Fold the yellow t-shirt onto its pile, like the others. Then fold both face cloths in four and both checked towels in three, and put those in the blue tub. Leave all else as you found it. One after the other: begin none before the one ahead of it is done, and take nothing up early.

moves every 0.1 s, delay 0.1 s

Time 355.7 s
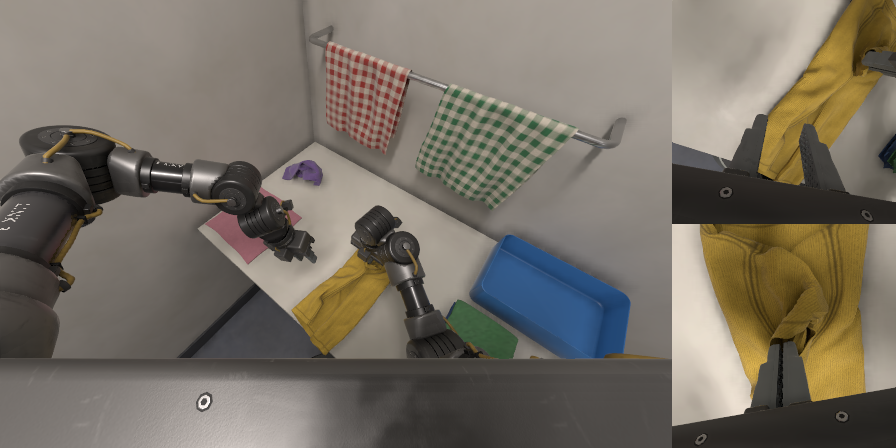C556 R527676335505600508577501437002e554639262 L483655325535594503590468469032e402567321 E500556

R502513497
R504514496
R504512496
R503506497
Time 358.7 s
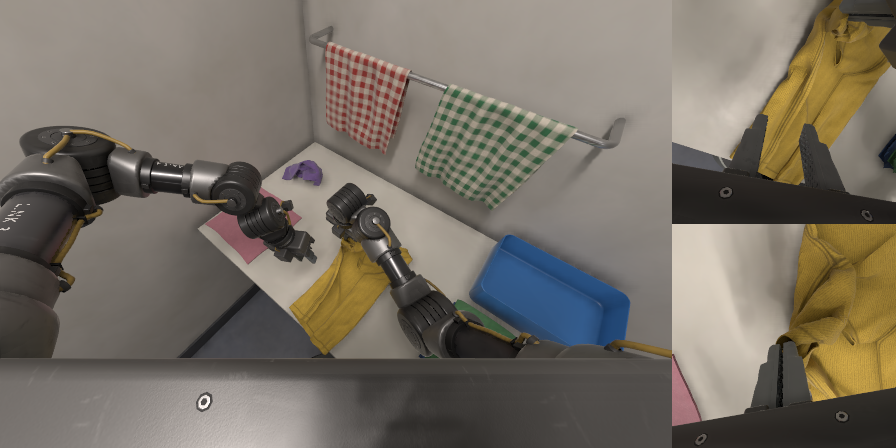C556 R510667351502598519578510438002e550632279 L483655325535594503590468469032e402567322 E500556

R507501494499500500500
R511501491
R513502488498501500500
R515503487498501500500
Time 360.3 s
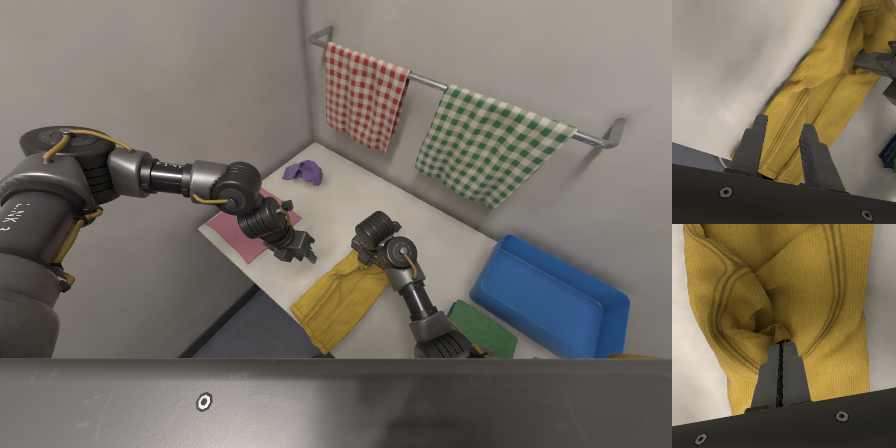C556 R529681334505600507577501436002e558640261 L483655325535594503590468469032e402567322 E500556

R500502499
hold
R500500500
R500499500500500500527
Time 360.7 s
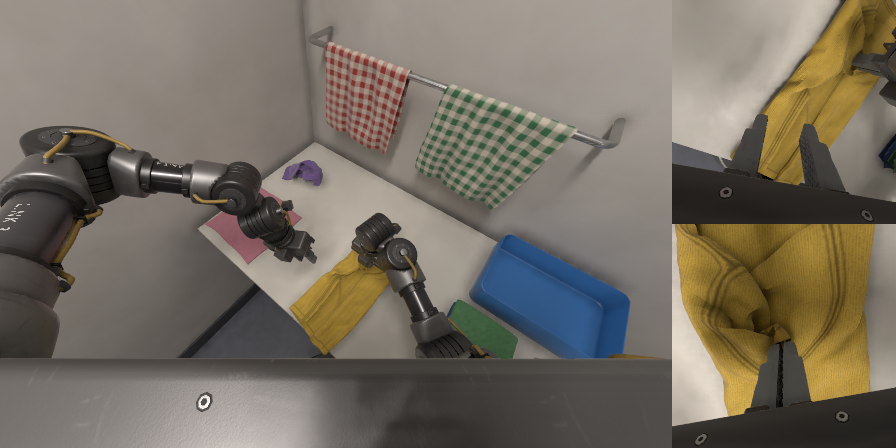C556 R529682334505600507577501436002e558640261 L483655325535594503590468469032e402567322 E500556

hold
R500500500
hold
hold
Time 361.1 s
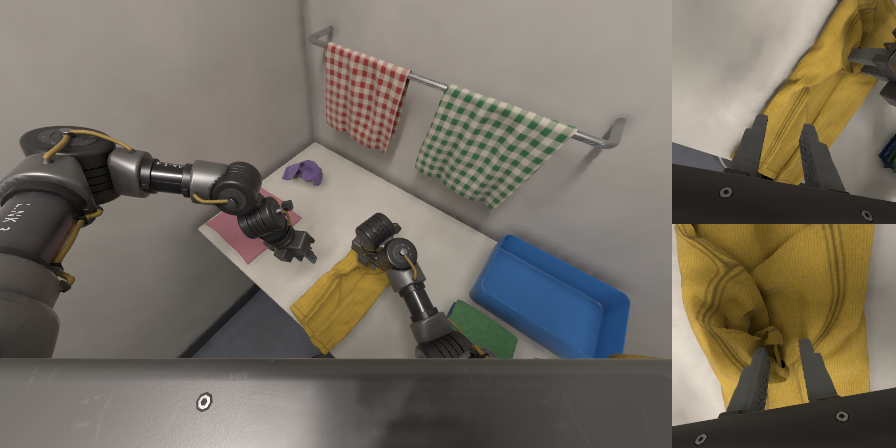C556 R529682334505600507577501436029e558640261 L483655325535594503590468469032e402567322 E500556

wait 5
R502497499
R504493499
R506489499499499500500
R508487499
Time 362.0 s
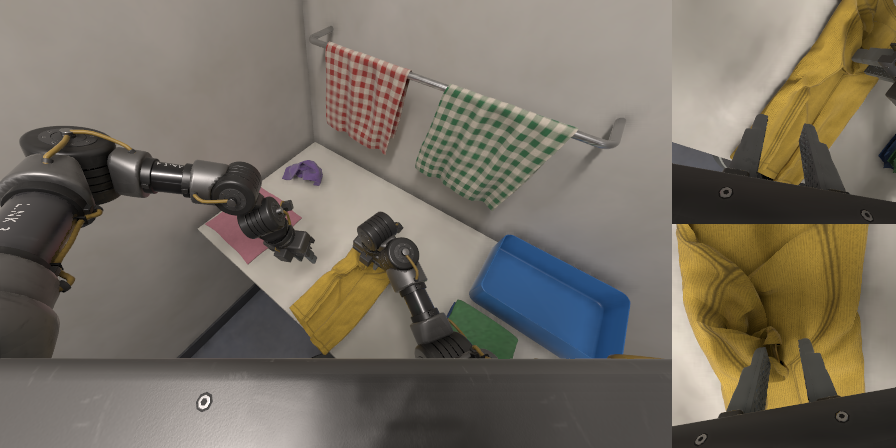C556 R530679333505600507577500437029e558640261 L483655325535594503590468469032e402567322 E500556

R510486501501500499500
R511486504
R512486507501500498500
R513487509502500498500
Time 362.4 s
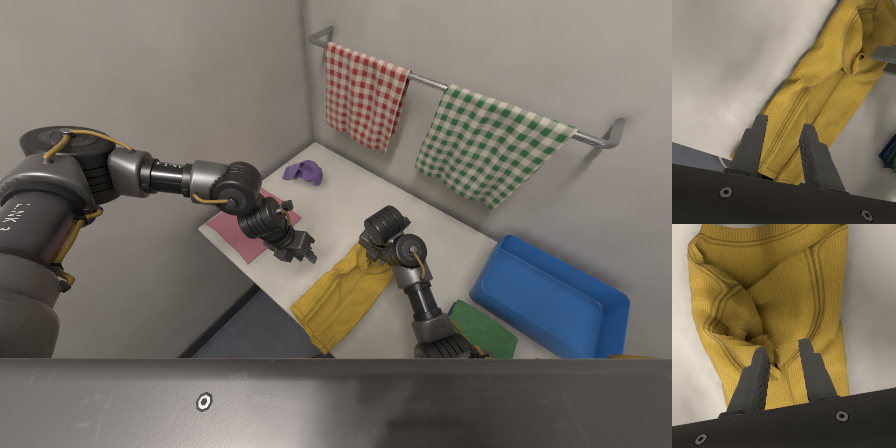C556 R535673335506599508578500437029e558640262 L483655325535594503590468469032e402567322 E500556

R513490510
R513492511501500499500
R510494510501500499500
R508496507501500499500
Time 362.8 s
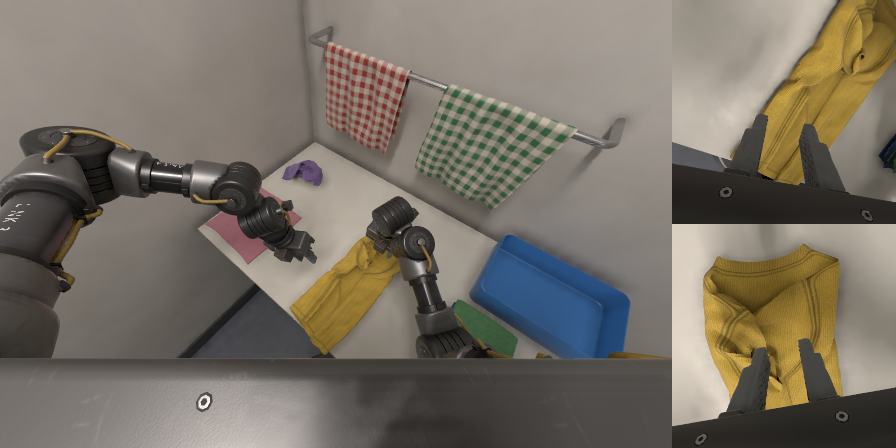C556 R540669339508599510578500437029e559639265 L483655325535594503590468469032e402567322 E500556

R504498504
hold
hold
hold
B499500495
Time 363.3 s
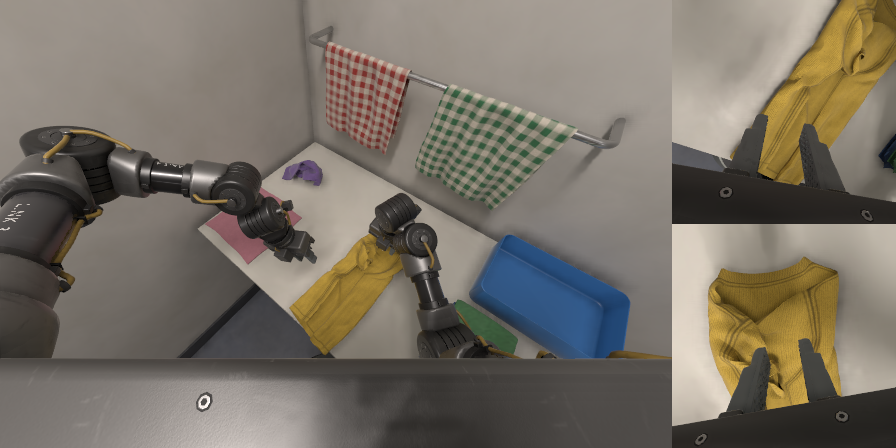C556 R541669341508599510578500437029e560639266 L483655325535594503590468469032e402567322 E500556

B496500482
R501500499 B493500464
L502499499 B490500448
L503499499 B488501440
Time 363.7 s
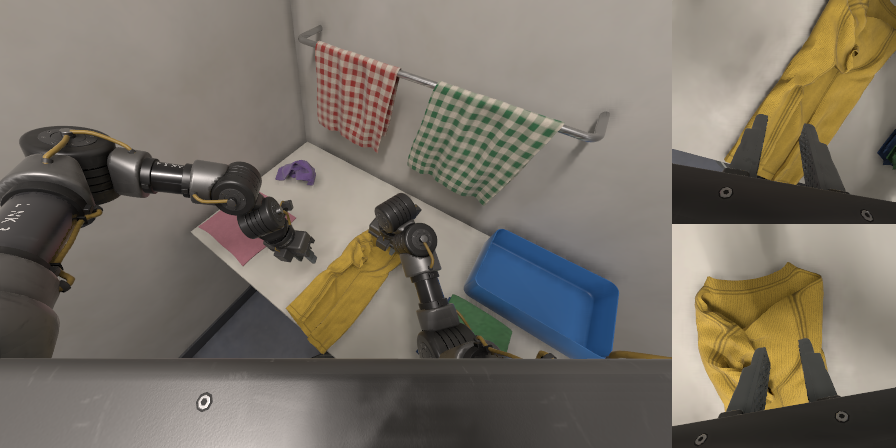C556 R542669340509599510578500437029e561639263 L483655325535594503589467469032e405567323 E500556

R502500499 B488501441
B490500451
B492500465
B496500482
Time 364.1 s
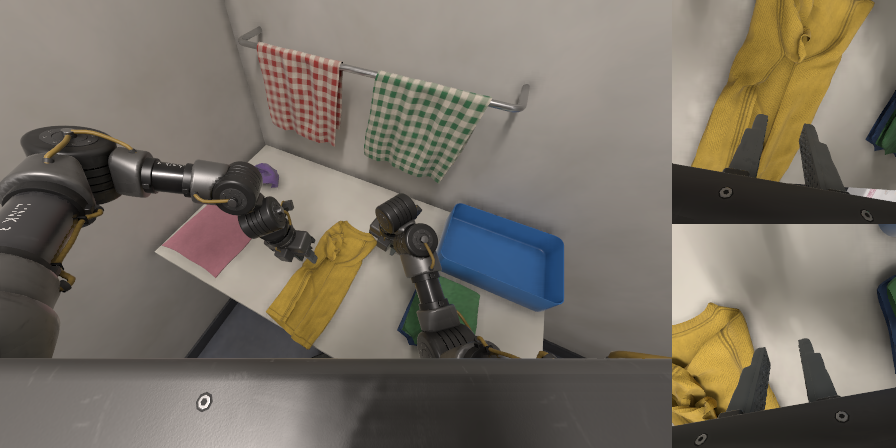C556 R541669340508599510578500437029e559639265 L483655325535594503590468469032e402567323 E500556

R498499501
R498500501 L498500501
hold
hold
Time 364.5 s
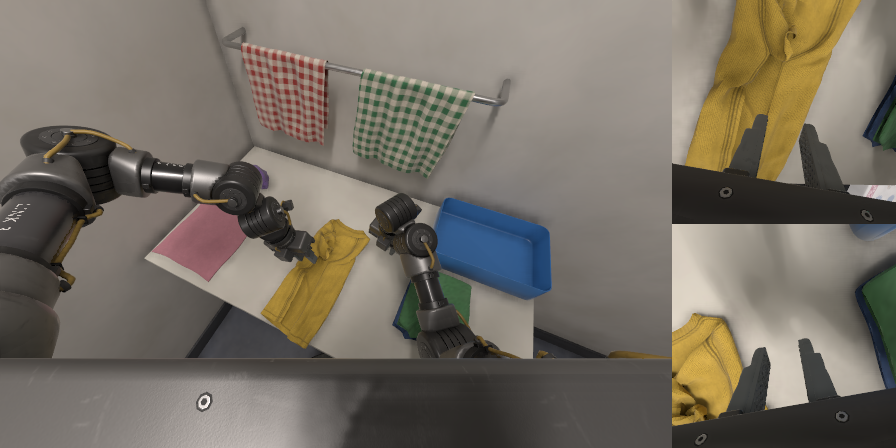C556 R541669340508599510578500437029e560639265 L483655325535594503590468470032e401567321 E500556

L501500499
hold
hold
hold
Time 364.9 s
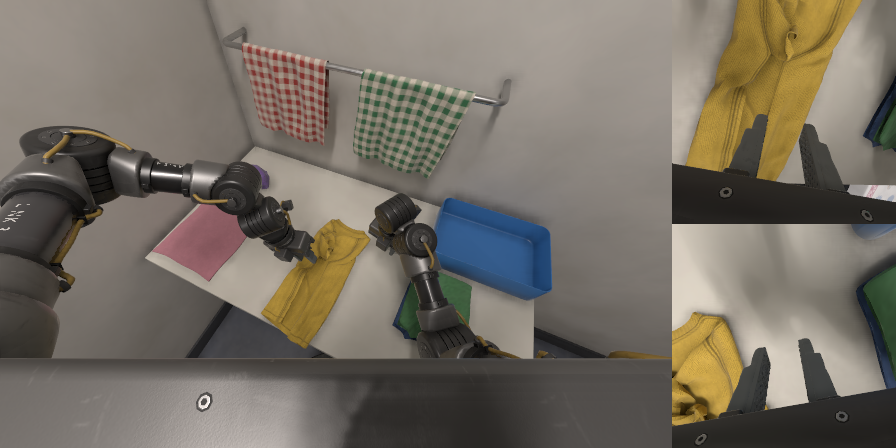C556 R541669340508599510578500437029e559639266 L483655325535594503590468469032e401567322 E500556

hold
R500499501
R499498502501502500500
R498498504503503500500
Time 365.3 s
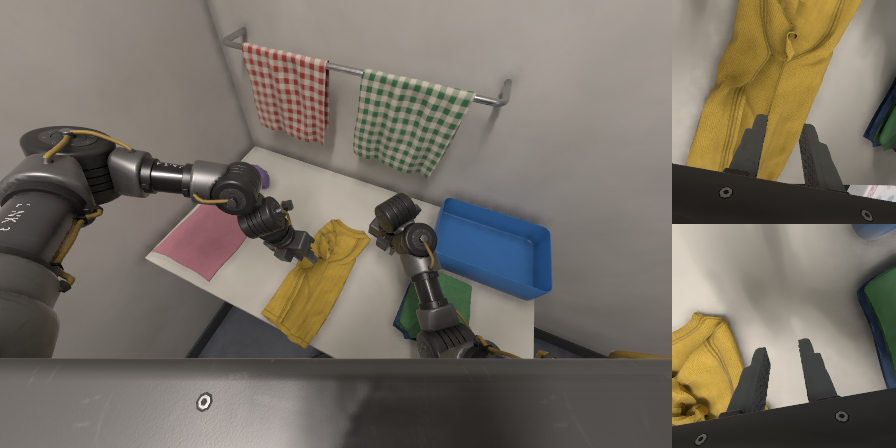C556 R541669341509599511577500436029e560639266 L483655325535594503590468469032e402567322 E500556

R497497507504504500500
R495495509504505501500
R494494510505507501500e500498506
R493493512506508501500e501498506
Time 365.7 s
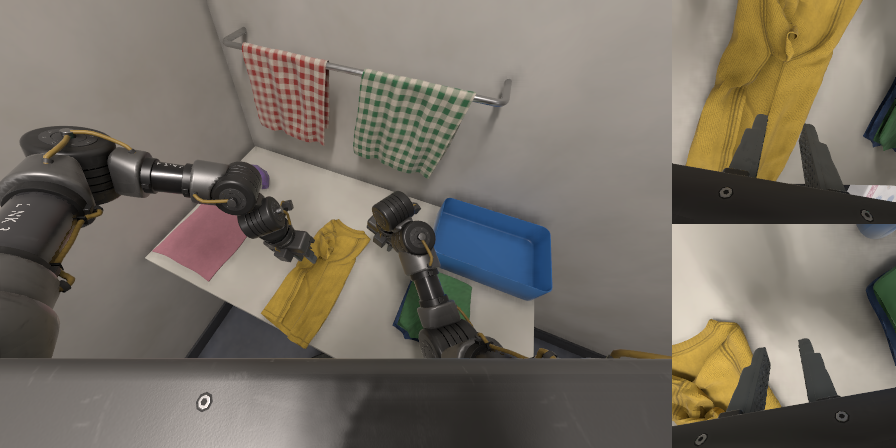C556 R539667344509598517571505430029e561638268 L483655325535594503590468469032e402567322 E500556

R492492513507509502500e503497507
R492491515508510502500e504497508
R490490516509511503500e505497510
R488489516510511504500e505497510
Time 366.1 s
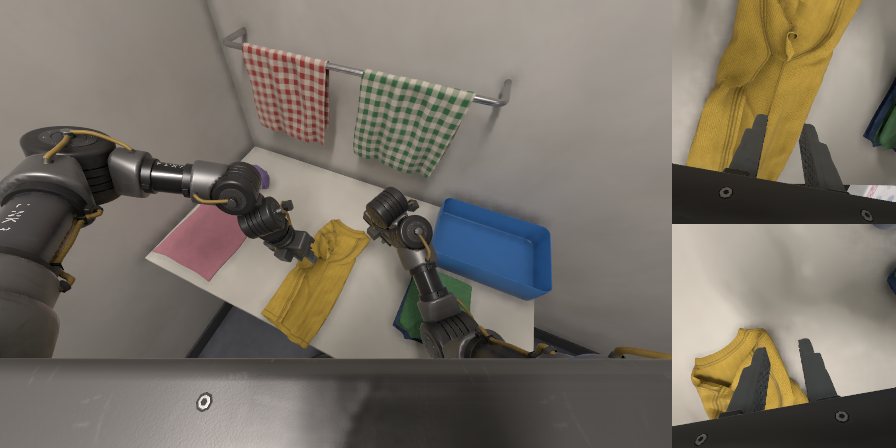C556 R535663351509596527560516422029e562637272 L483655325535594503590468469032e402567322 E500556

R487488516510512505500e505496511
R486488517510513507500e506495512
R485487517511513508500e506494512
R483487516511514509500e506494513
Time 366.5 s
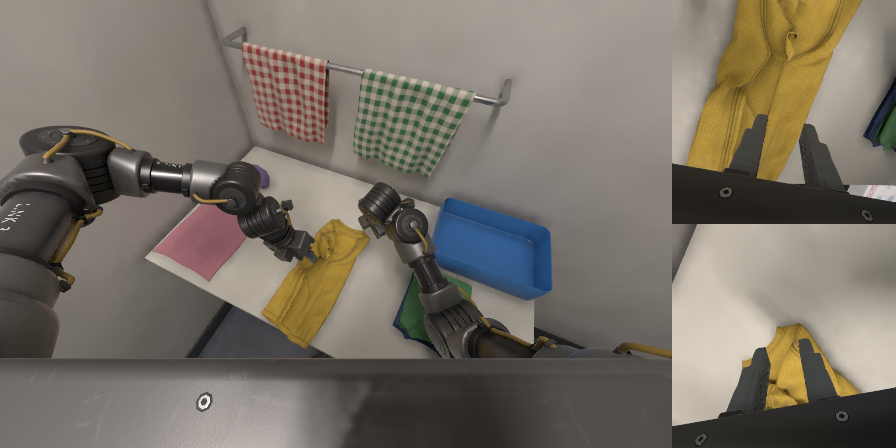C556 R529658358507591540542534416029e565635277 L483655325535594503590468469032e402567322 E500556

R482487515511514511500e507493514
R482488514510514512500e507493514
R481488513509514513500e507492514
R480488511508514515500e508492514
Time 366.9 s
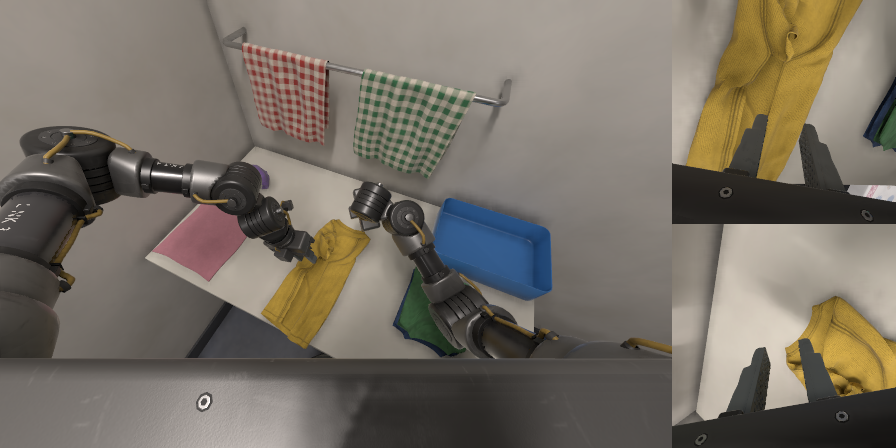C556 R521652364502585553516552416029e568631284 L483655325535594503590468469032e402567322 E500556

R480489510507514516500e508491514
R480491508506513517500e508490515
R481493506505513517500e508490515
R481494504503513518500e509491515
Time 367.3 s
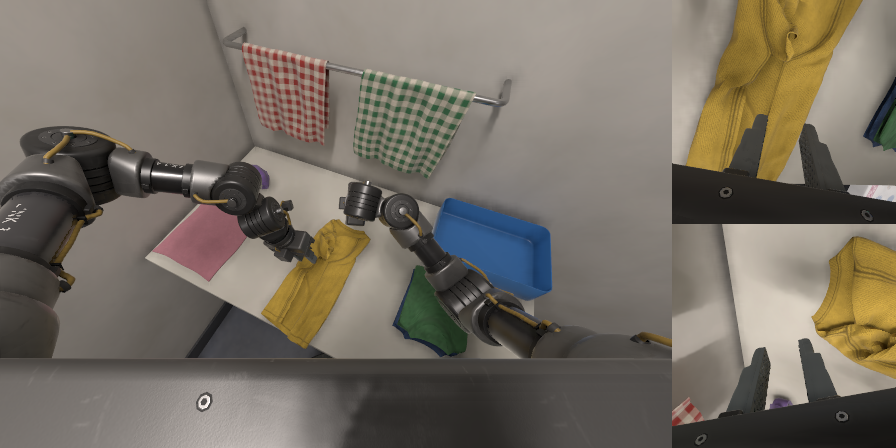C556 R512648368493579561485560421029e572627291 L483655325535594503590468469032e402567322 E500556

R482496502502513519500e508490514
R485497500500513519500e509489514
R486500499498512519500e509488513
R488502497497512519500e509487513
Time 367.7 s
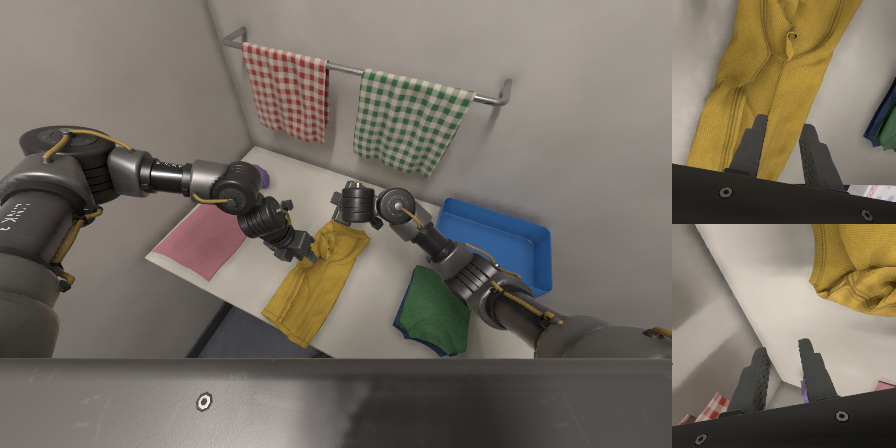C556 R505647368484575564455552427029e576622297 L483655325535594503590468469032e402567322 E500556

R491504496495513518500e510487513
R493506495494514517500e508487512
R496508494492514517500e509487512
R498509493491513516500e509487512
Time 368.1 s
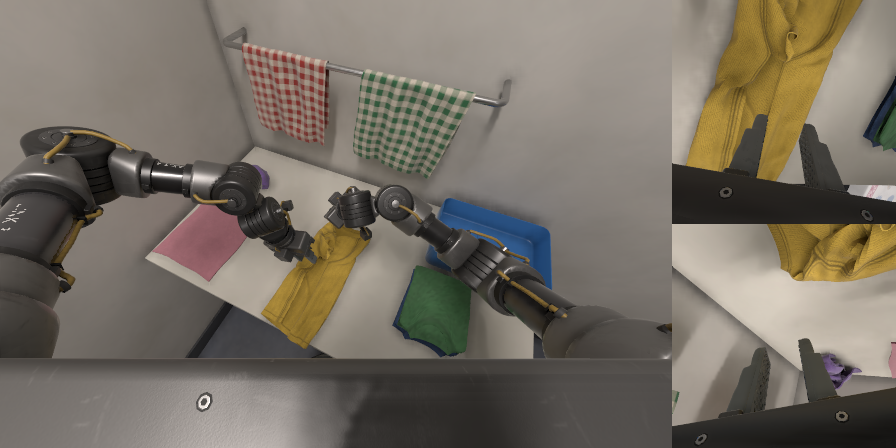C556 R502650366477576561429530436029e580616303 L483655325535594503590468469032e402567322 E500556

R502510493491514514500e509487512
R504511493490515513500e509487511
R507511493489515512500e509486510
R509512492489516511500e509486509
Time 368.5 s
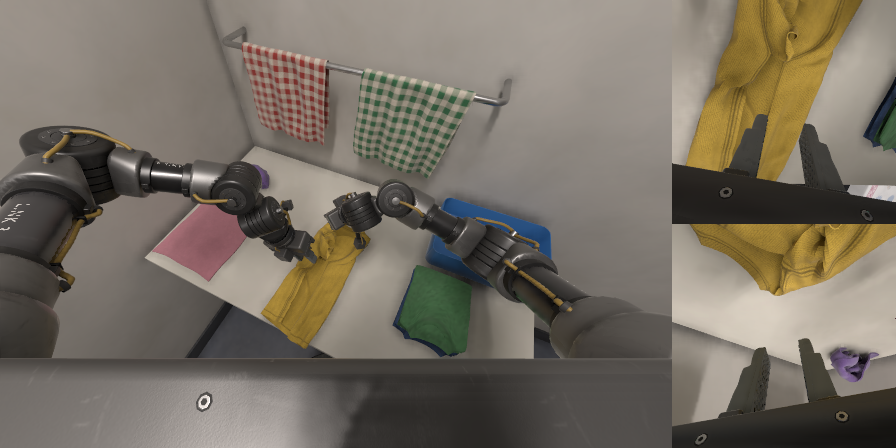C556 R503655363474579556413506451029e584610307 L483655325535594503590468469032e402567322 E500556

R511512492489516510500e509487509
R513512493489516509500e508487509
R515511493489516508500e508487508
R515510493490516507500e507487507
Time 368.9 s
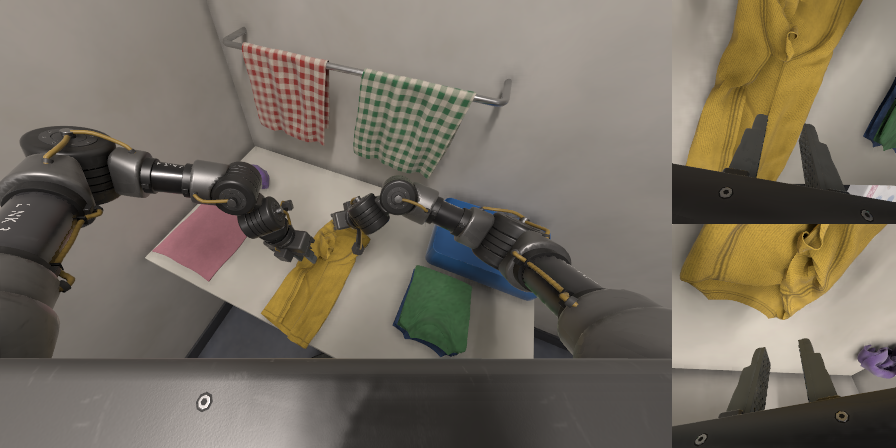C556 R509660360476584548404488474029e588605311 L483655325535594503590468469032e402567322 E500556

R516510494490516505500e506488507
R517510494491516504500e505489506
R517508494491515504500e506490505
R516507494492514503500e506490505
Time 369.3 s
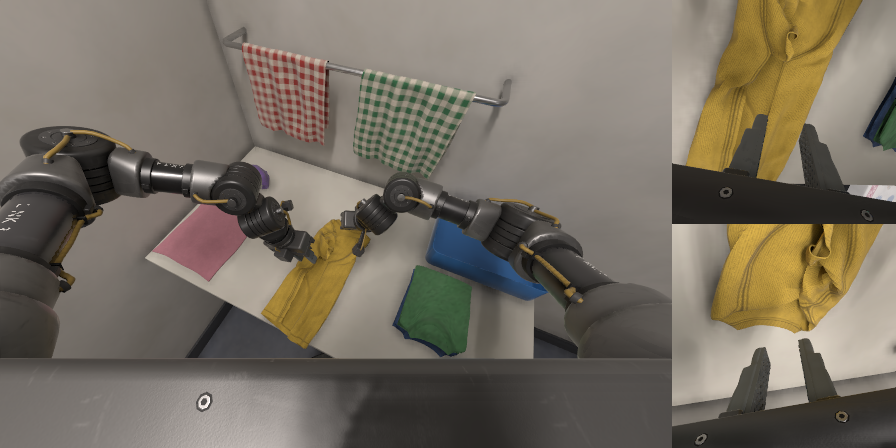C556 R516664357480589542402479499029e591600313 L483655325535594503590468469032e402567322 E500556

R516507496493513502500e505491505
R515506496494512502500e504492504
R513505496495511502500e504493503
R511503497496510501500e503494503
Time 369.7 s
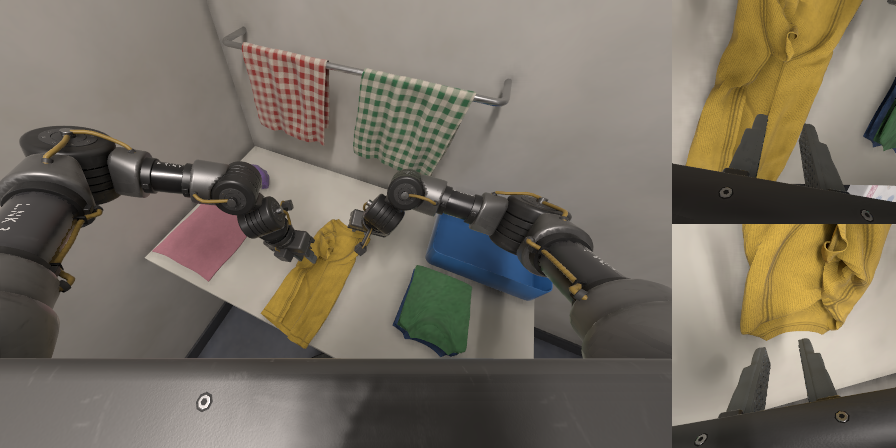C556 R522666355485592537405476519029e593596315 L483655325535594503590468469032e402567322 E500556

R510503497496508500500e502495502
R508502498497506500500e502496501
R506502499498505500500e502497501
R504501499499503500500e502498501
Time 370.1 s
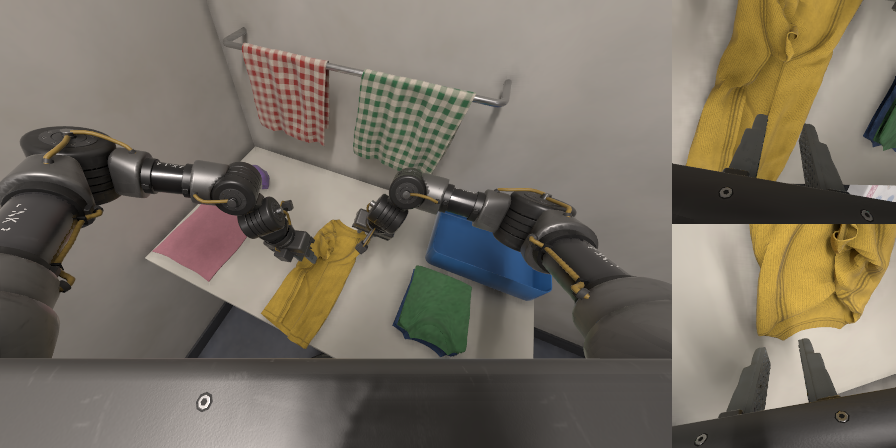C556 R526668354488593534407477530029e594595315 L483655325535594503590468469032e402567322 E500556

R502500499
hold
hold
L500499501499497500500
L499499503498494500500
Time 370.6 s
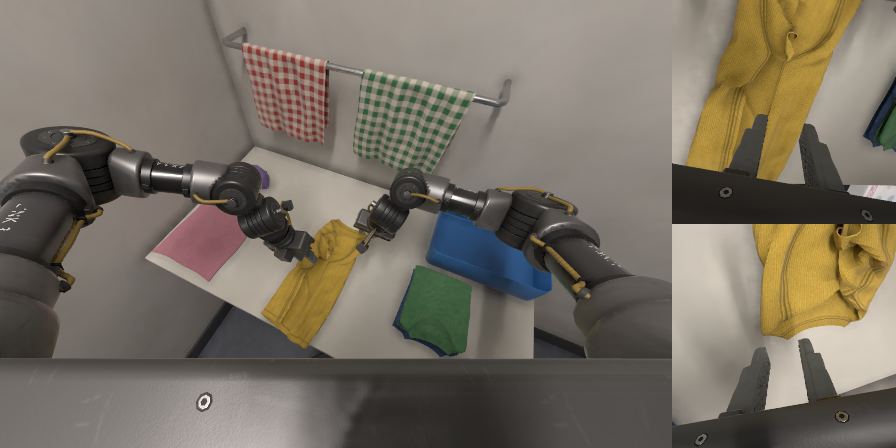C556 R527668354488593534408477531029e594595315 L483655325535594503590468470032e402567322 E500556

L499499504497491499500
L499500505497488499500
L499499506496486499500
L499498507495485499500
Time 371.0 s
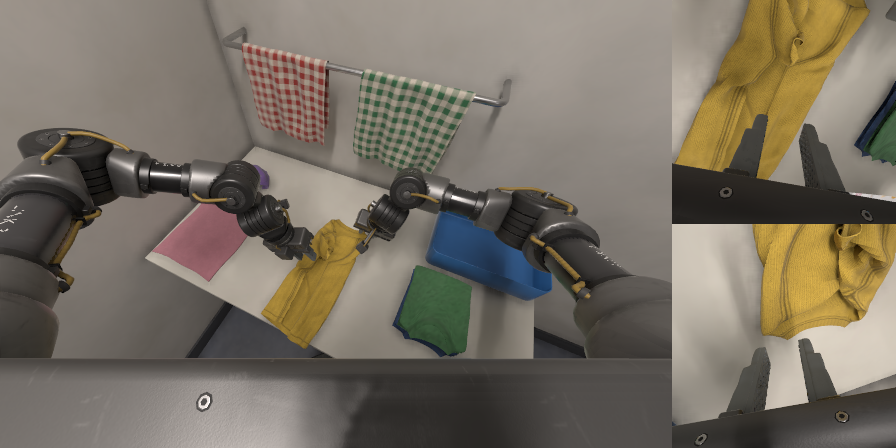C556 R526668354488593534408477531029e594595315 L483655327535593504593466486032e400568321 E500556

L499499508495484499500
L499499508495484499500
R500501500 L500499508496484499500
L500499508496484499500
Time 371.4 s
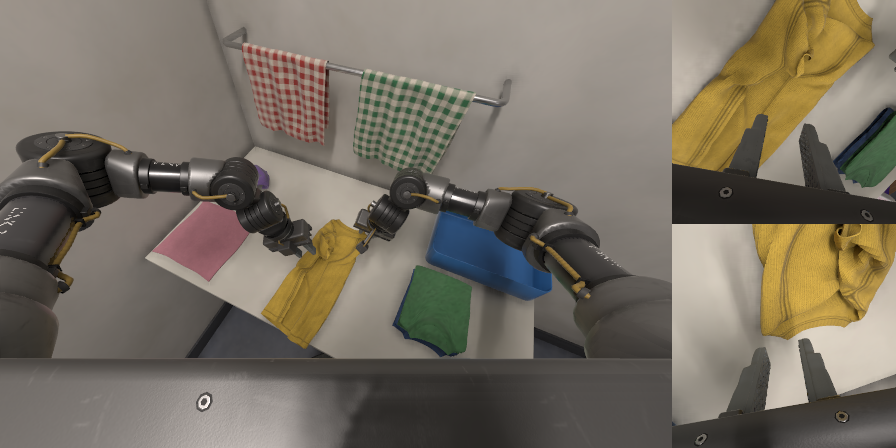C556 R526668354488593534408477531029e594595315 L482654330536593505593464511032e400569320 E500556

L499500507495484499500
L499499508495484499500
L500499508495484499500
L500499508495484500500
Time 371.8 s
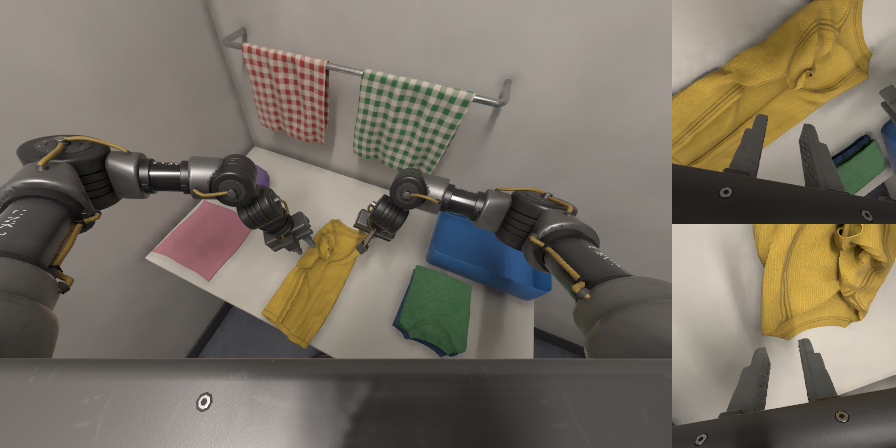C556 R526668354488593534408477531029e594595315 L482654334536593508586464535032e400570320 E500556

L500500508495485500500e503498502
R500501500499500500503 L501499509496485499500e503497502
L501499509496484499500e502501501
L501500508495484499500e502504500
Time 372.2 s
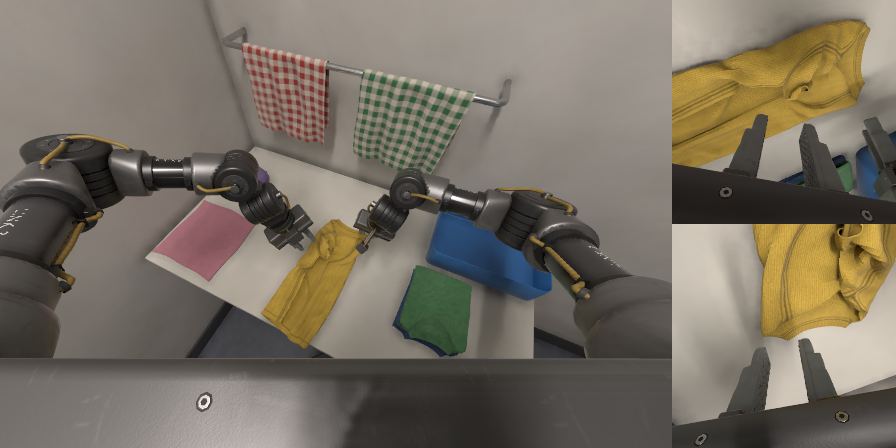C556 R526668354488594533408477531032e594595316 L482654338535593509575467557032e401570321 E500556

L501500508495484499500e504502501
L501500509495484499500
R500501499 L501500509495484499500
R500501499 L501499509495484499500
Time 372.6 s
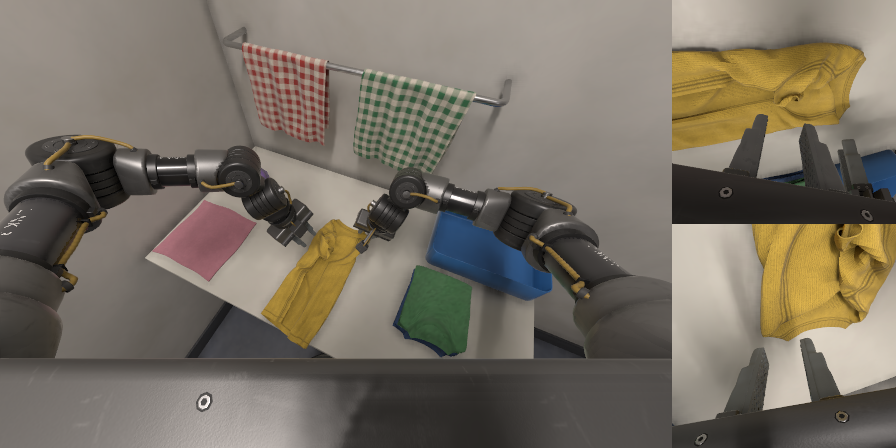C556 R526668354488594533408477531032e594595316 L482654341534594510558471576032e402571321 E500556

R500501500 L501499508496484499500
L501500508496484499500
R500501500 L502500509495484499500
L503500509495484499500
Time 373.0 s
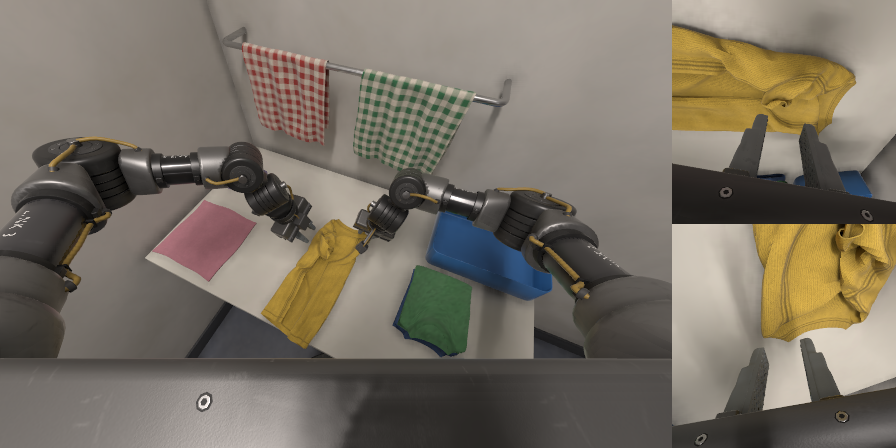C556 R526669354488594533408477531032e594595315 L483654345533594512537476590032e404572321 E500556

L502500508495484499500
R500500500 L502500508495484499500
R500501500 L502501509495485499500
R500501500500501500500 L502502509495485498500
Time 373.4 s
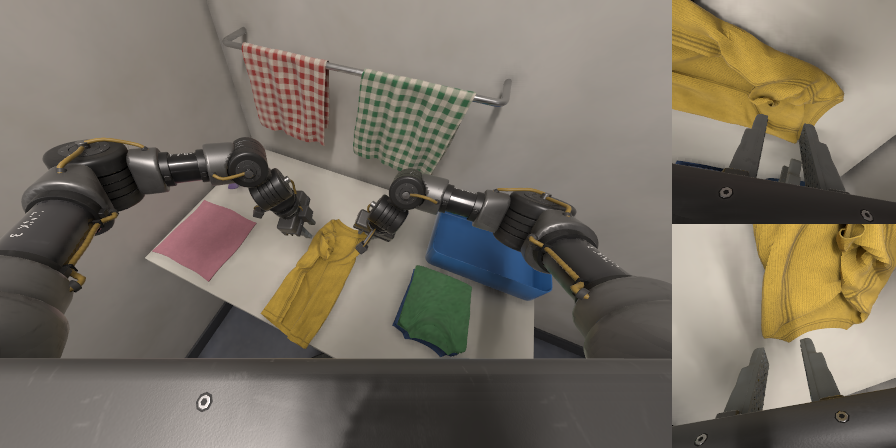C556 R526669354488594533408477531032e594595315 L484654349531594512514483598032e406573322 E500556

R500501500 L503503509495484498500
L503504509495484498500
R500502500 L503505509495484498500
R500502500 L503505510495484497500
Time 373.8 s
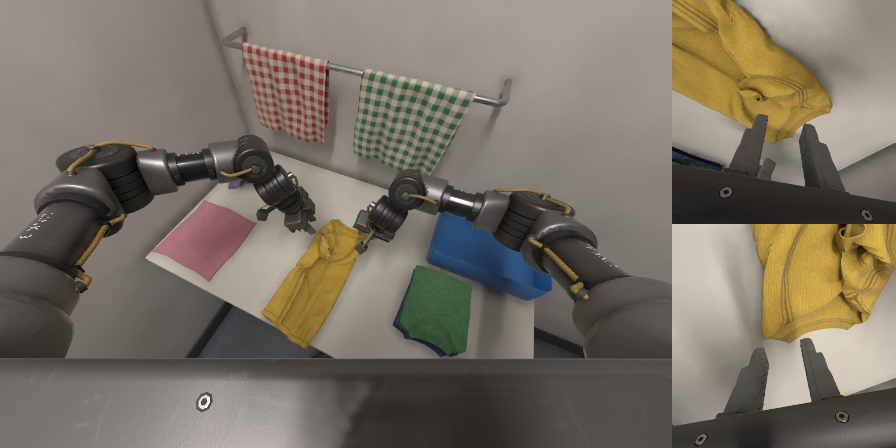C556 R526669354489594533408477532032e593596315 L485656353531594512490491599032e409576322 E500556

R499502500 L503506510495485497500e506504501
L503508510495485498500
R500502500 L503508510496484498500
R500502500 L504509510495484498500
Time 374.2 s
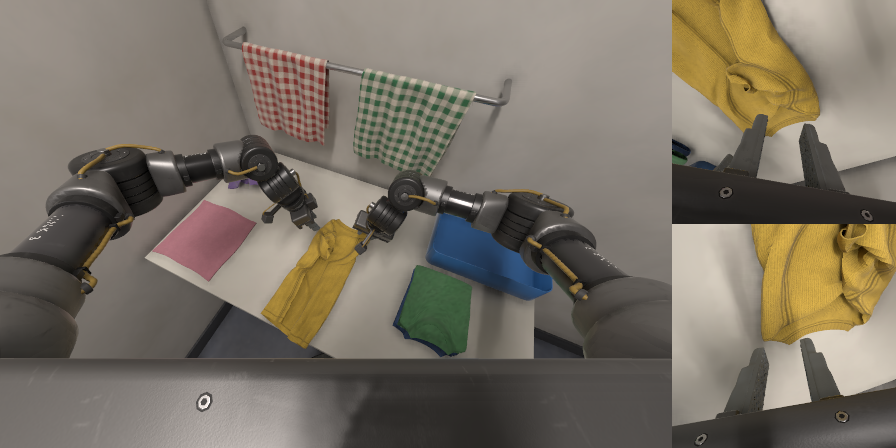C556 R526670354489594533408477532032e593596315 L487658357532594512467499594032e412578322 E500556

R500502499 L504509511495484498500
R499502500 L504510511495484498500
R499503500 L503511510495484498500
R499503500500500499500 L504511510496485498500
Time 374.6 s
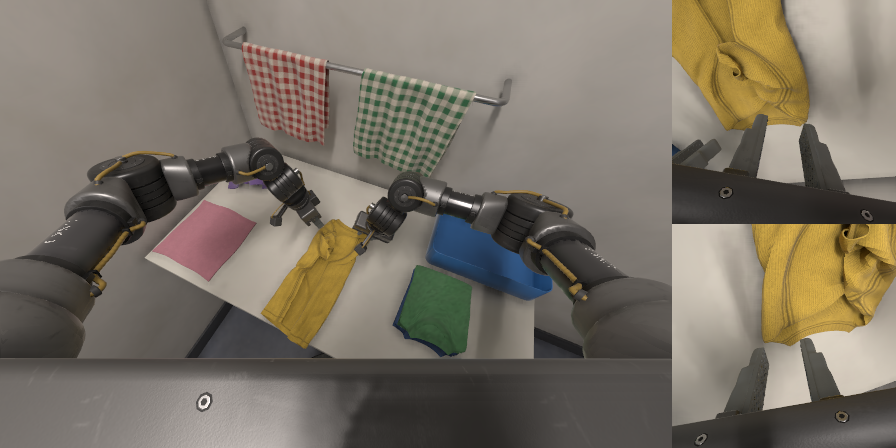C556 R526671354489594533408477532032e593596315 L488663362532594513445508583032e416582322 E500556

R499502500 L504512511496484498500
R499502500 L504511511495484498500
R499503500 L505511511495484498500
R499503500 L505512511495485498500
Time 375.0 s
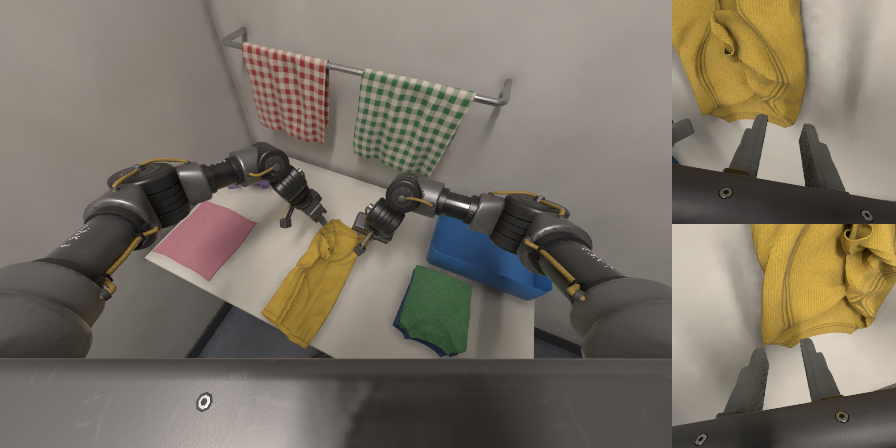C556 R526672354489594533408478532032e592597315 L490668367532594513427515567032e422586322 E500556

R499502500 L505512510496486498500
R500502500 L504510509496487498500
R500502500 L502508507497490498500
L502505505498493499500
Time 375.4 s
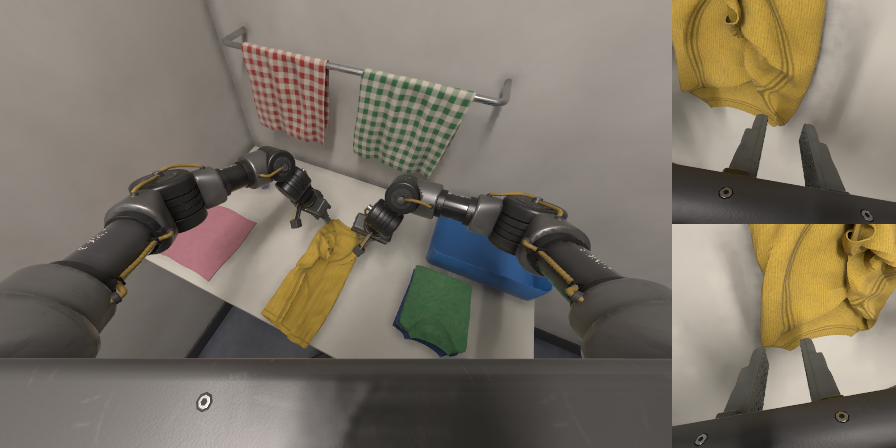C556 R525674354489594533408478532032e592598314 L492673371532594513416522550032e428589321 E500556

hold
hold
hold
R500503500 L500503500
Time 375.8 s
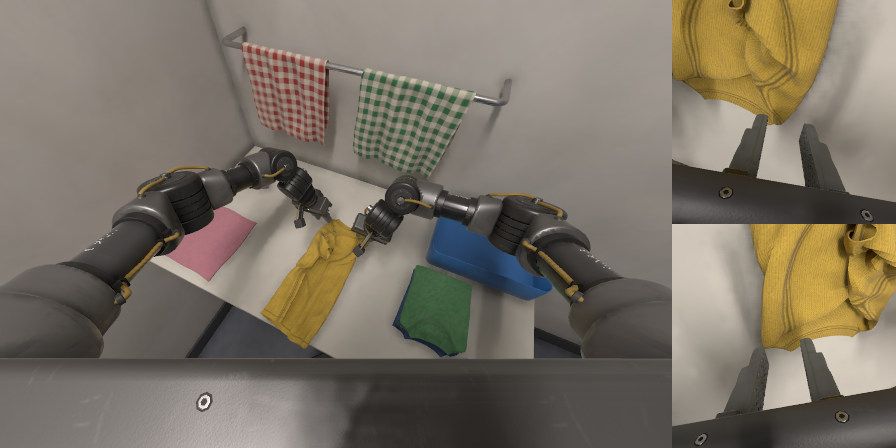C556 R525674355489594533408478532032e592598314 L492674372532594513414523546032e429589321 E500556

R500506500499500499500 L500506500
R500510500e496509495 L501510499501499501500
R500512500500499499500e497512492 L501513499
R501515500500499499500 L502515499
